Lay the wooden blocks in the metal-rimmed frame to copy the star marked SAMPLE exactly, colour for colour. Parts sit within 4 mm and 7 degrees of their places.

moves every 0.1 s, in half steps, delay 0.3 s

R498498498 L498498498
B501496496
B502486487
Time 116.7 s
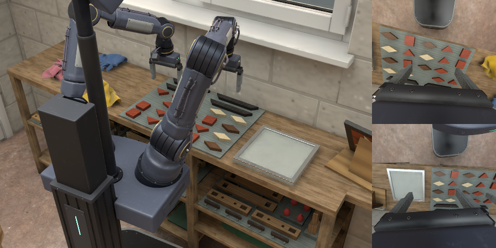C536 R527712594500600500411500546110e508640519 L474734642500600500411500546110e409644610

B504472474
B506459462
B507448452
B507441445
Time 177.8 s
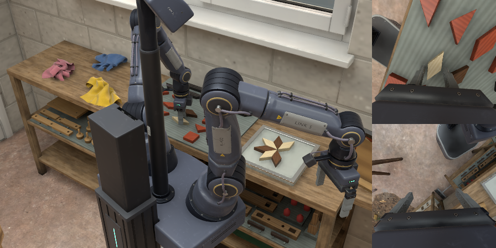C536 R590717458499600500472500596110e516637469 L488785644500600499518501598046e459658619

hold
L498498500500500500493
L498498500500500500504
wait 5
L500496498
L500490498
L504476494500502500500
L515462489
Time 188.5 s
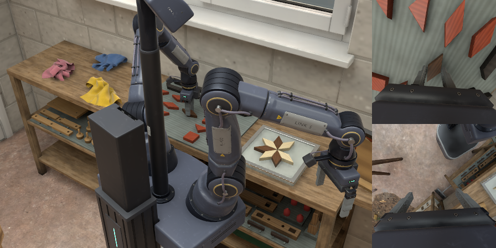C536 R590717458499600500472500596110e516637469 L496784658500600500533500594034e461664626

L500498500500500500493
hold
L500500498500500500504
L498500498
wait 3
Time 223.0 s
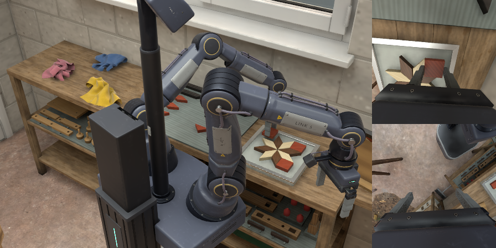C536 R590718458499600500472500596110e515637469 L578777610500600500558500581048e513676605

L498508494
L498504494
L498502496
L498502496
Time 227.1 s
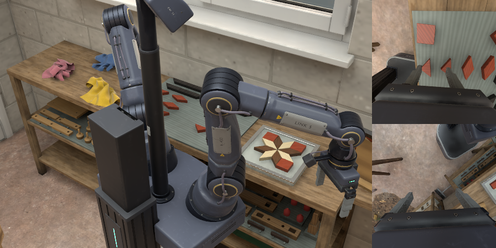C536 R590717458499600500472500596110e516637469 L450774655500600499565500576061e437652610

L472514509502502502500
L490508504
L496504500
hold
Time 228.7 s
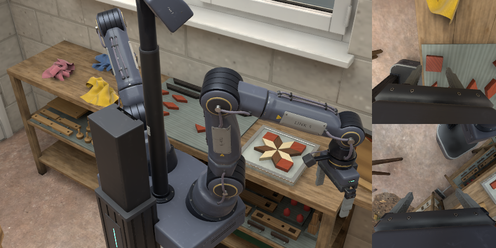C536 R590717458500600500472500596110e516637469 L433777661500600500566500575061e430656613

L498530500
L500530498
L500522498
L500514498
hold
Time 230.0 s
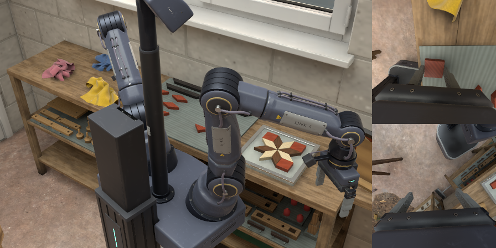C536 R590717458500600500472500596110e516637469 L433785661500600500566500575049e430661618

L500496498
L500490498
L506476496
L515462489
L539454476500498500500
L564456461
L591468444500498500500
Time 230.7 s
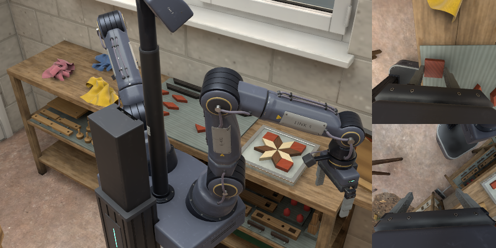C536 R590717458500600500472500596110e516637469 L433783661500600500566500575048e430659617

L605482433
L613492429500498500500
L615498429
L615500429500496498500
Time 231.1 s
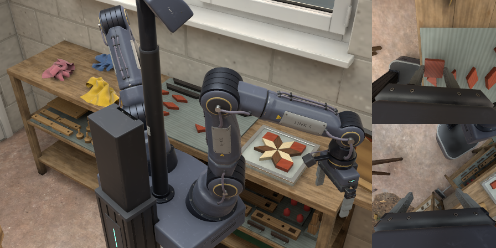C536 R590717458500600500472500596110e516637469 L445774653500600500565500576048e435652609

L617500427
L615498427
L615498429498498500500
L613500429498496500500
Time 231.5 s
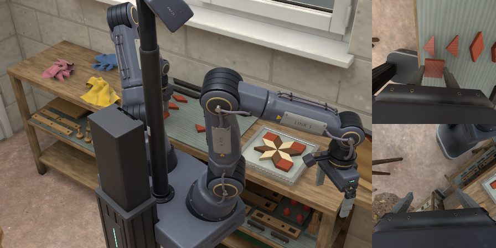C536 R590717458500600500472500596110e516637469 L469774639500600500564500577048e443649607

L615500427
L611500431
L613498431500496498500
L617498429
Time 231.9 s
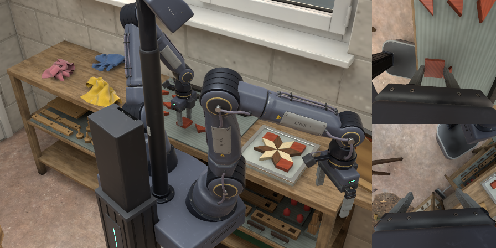C536 R590717458500600500472500596110e515637469 L494774624500600500562500578048e455649608

L615498427
L613500429500498500500
L613500429
L613500429500498498500
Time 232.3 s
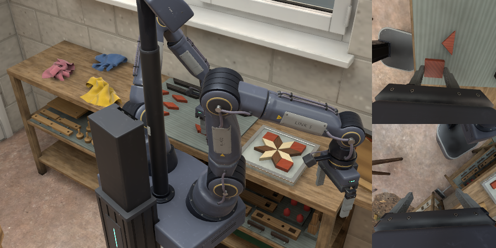C536 R590718458500600500472500596110e515637469 L518774609500600500561500579048e473651607

L611500431500498498500
L597504438500498498500
L576510453
L547512470498498498500
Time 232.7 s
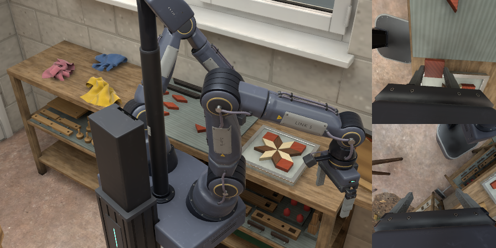C536 R590718458499600500472500596110e515637469 L542774595499600500560500580048e492655602

L525510485
L506506494
L500504498
hold
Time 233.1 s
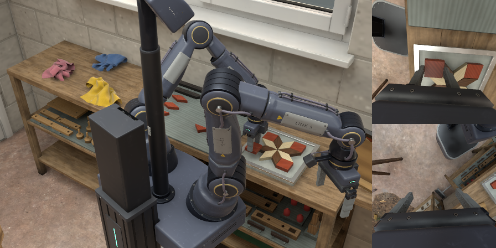C536 R590718458499600500472500596110e515637469 L559776584500600500558500581048e505662597

hold
hold
hold
hold
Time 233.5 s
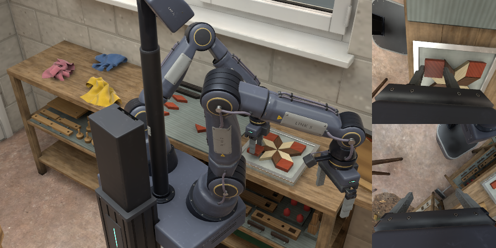C536 R590718458499600500472500596110e515637469 L560777583500600499558500581048e506663596

L496498502
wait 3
L498504500
L498510500
L500514500
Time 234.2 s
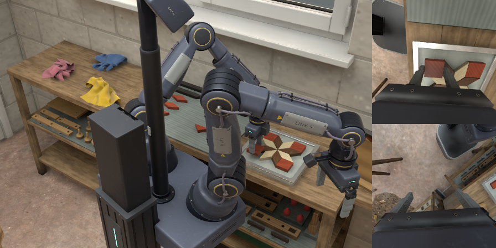C536 R590718458499600500472500596110e516637469 L560777584500600499558500581048e506662597

L500516500
L502512500
L502508502
L504504502
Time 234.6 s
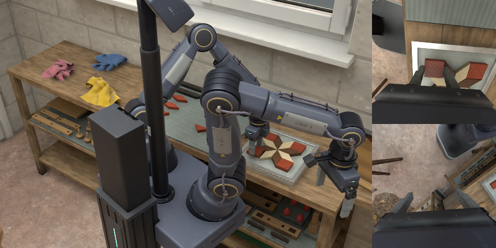C536 R590718458499600500472500596110e516637469 L560779584500600499558500581048e507663597

L502504502
L502502500
L500502500502500500510
L498500500500500500504
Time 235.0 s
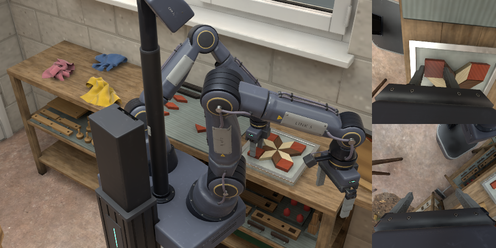C536 R590718458499600500472500596110e515637469 L561781584500600499558500581048e509665597

hold
L498498500500500500500
hold
hold
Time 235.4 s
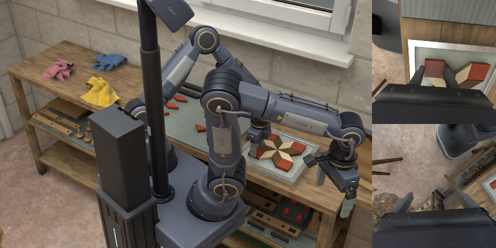C536 R590718458499600500472500596110e515637469 L561782584500600500558500581048e509666596

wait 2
L496496500
L496492502
L492482504
L483472511500500500494
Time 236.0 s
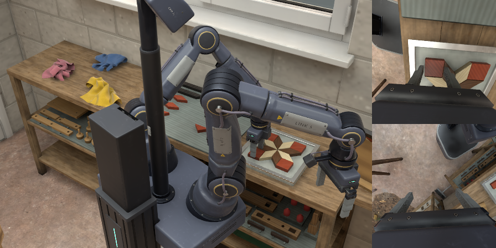C536 R590718458499600500472500596110e515637469 L561782584500600500558500581052e509666596

L459466530
L434466553
L409476574500498500500
L392486585
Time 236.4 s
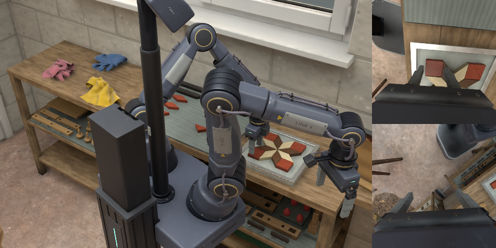C536 R590718458499600500472500596110e516637469 L559778585500600500558500581052e507663597

L382496593500498500500
L382498591500498500500
L382500593
L386502589500498500500
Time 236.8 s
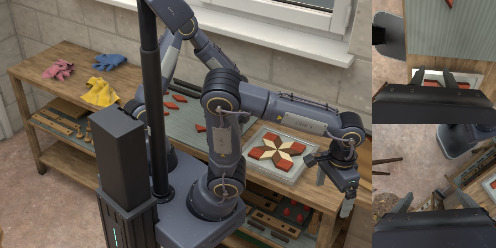C536 R590718458499600500472500596110e516637469 L540773601500600500558500582046e491656604

L401508578
L419512563500498502500
L448514540
L471512521
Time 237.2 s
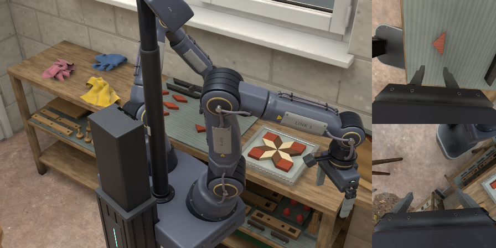C536 R590718458499600500472500596110e516637469 L516774620501600500556500583046e472653611

L490508508
hold
L500500500
hold
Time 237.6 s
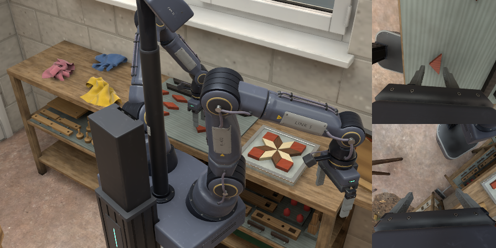C536 R590717458499600500472500596110e516637469 L506777628500600499556501583046e465653614

L498500498
hold
L498502498
L500510500
L500520498
L500528498
L500530500
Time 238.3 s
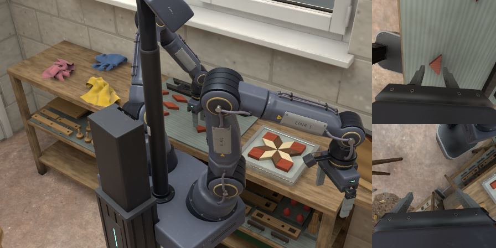C536 R590718458499600500472500596110e516637469 L506777628500600500556500583046e465654614

L500522500
L500512500
L498506498
hold
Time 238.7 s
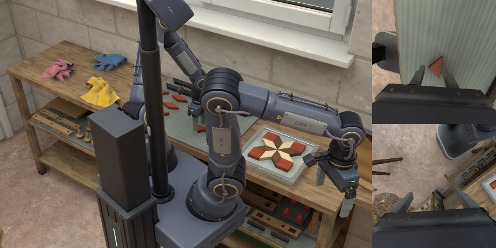C536 R590718458499600500472500596110e516637469 L507783628500600500556501583046e469657617

hold
L500498500500500500483
hold
hold
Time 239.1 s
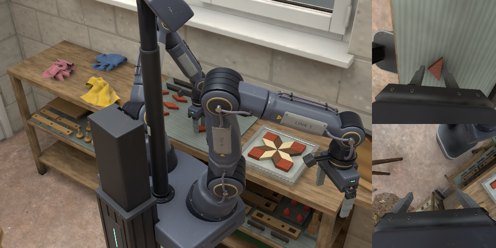C536 R590718458499600500472500596110e516637469 L507785628500600500556501583046e470658617

hold
hold
hold
L498498498500500498493
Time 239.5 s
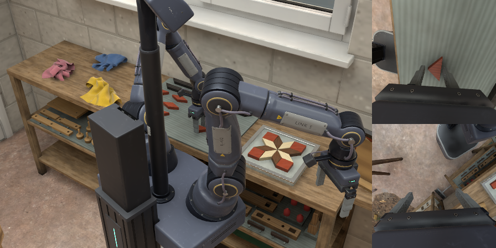C536 R590718458499600500472500596110e516637469 L507785628499600499556501583041e470658617

hold
L498498500500500500504
hold
hold
hold
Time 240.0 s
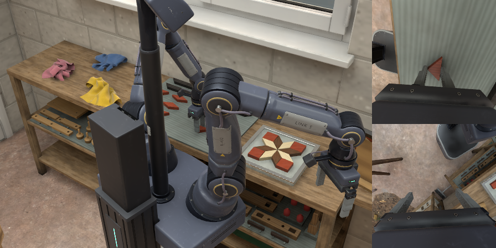C536 R590718458499600500472500596110e516637469 L507785627500600499556500583034e470658617

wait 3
L498496498
L500490498
L504476496500502500500
L514462491500508500500
L537454478500520500500
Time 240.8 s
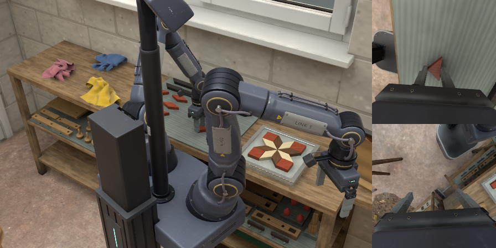C536 R590718458499600500472500596110e516637469 L507784628500600499556501583034e470658617

L562458463500532500500
L586470450500544500500
L603484440500552500500
L613494435500558498500
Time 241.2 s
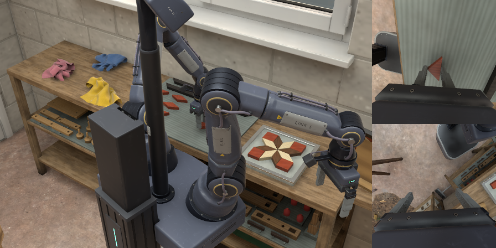C536 R590717458499600500472500596110e516637469 L511778626500600500561500579034e468655614

L613498435500558498500
L611498435500558498500
L613498435500558500500
L611498435500558498500
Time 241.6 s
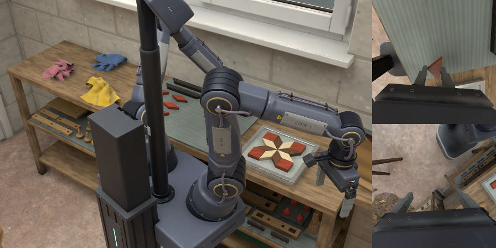C536 R590718458499600500472500596110e516637469 L531774614499600500585501552034e479657613

L611500435500558498500
L611500435500558498500
L615498435500558500500
L613498435500558498500
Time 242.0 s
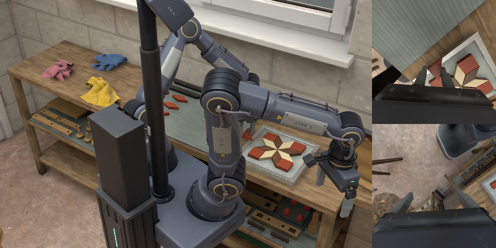C536 R590718458499600500472500596110e515637469 L555774600499600500599501512034e496665611

L609502437500556498500
L592506446500550498500
L576510455500540498500
L547510474500524498500
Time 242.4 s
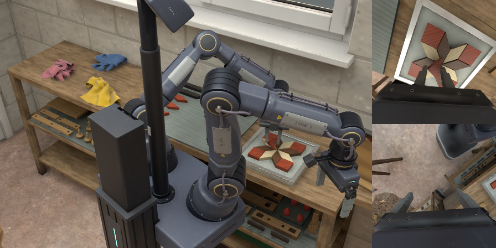C536 R590718458499600500472500596110e515637469 L579774587499600500595501470034e513677605

L525510487500514498500
L508506496
L500504498
hold
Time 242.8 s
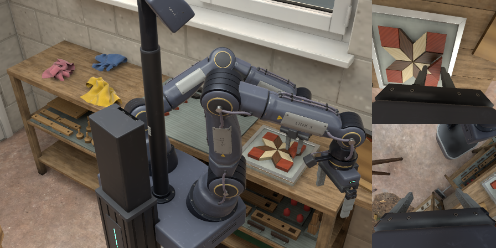C536 R590718458499600500472500596110e515637469 L596776577499600500583501444034e525689596

hold
hold
L498504502
L500510502
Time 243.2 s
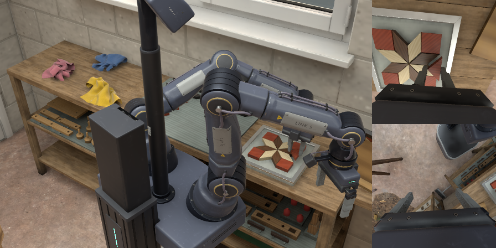C536 R590718458499600500472500596110e515637469 L597777577500600500581500442034e526690595

L500514502
L498514500
L494512502
L492508504
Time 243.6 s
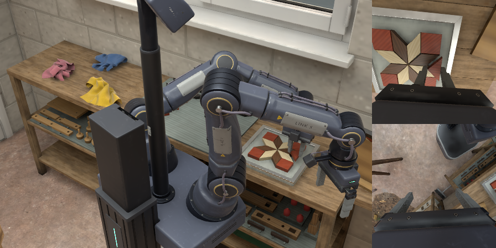C536 R590718458499600500472500596110e515637469 L597779577500600500581500442034e526691595

L494504504
L494502504
L496502502
L496500502500500500510
